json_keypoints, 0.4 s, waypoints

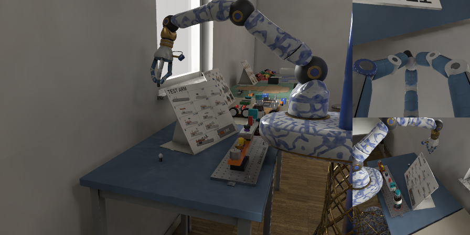R 677 35 296, 16 23 -96, 59 76 28, 14, tips 0 -14 146, 13 8 147, -13 7 146. Base. Camera 86 1222 445, 38 -89 -24, -92 -39 -2
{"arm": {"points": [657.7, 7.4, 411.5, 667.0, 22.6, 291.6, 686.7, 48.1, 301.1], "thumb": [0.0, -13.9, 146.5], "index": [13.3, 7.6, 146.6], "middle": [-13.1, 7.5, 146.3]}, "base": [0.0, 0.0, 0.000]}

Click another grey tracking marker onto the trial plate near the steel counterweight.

{"arm": {"points": [541.1, 70.1, 409.0, 562.6, 82.2, 291.1, 578.8, 92.8, 296.9], "thumb": [0.0, -9.0, 144.5], "index": [6.0, 3.4, 142.9], "middle": [-5.8, 3.1, 142.6]}, "base": [0.0, 0.2, 0.000]}
